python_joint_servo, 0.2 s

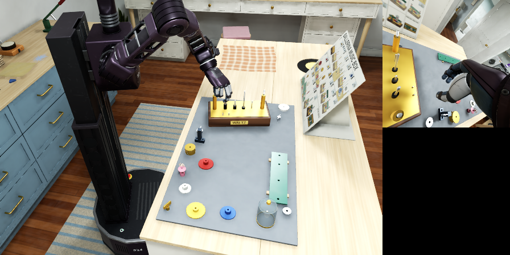R joints 140 23 -145 128 85 -70 141, 448 -175 1050, 2 0 -100, 62 -79 1, 30, tips 12 18 105, 20 61 105, 5 60 105, -9 34 55, -18 33 50. Torso joints 682. Base. Camera 303 -1131 1704, 2 77 -64, 100 -6 -5
arm.servo_j([2.449, 0.403, -2.529, 2.234, 1.475, -1.229, 2.463])
arm.gripper.move(0.030)
arm.move_thumb(0.012, 0.018, 0.105)
arm.move_index(0.020, 0.061, 0.105)
arm.move_middle(0.005, 0.060, 0.105)
arm.move_ring(-0.009, 0.034, 0.055)
arm.move_little(-0.018, 0.033, 0.050)
torso.move(0.682)
base.move(0.000, 0.000, 0.000)

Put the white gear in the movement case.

arm.servo_j([2.413, 0.645, -2.559, 2.263, 1.287, -1.296, 2.329])
arm.move_thumb(0.013, 0.018, 0.105)
arm.move_ring(-0.009, 0.033, 0.055)
torso.move(0.683)
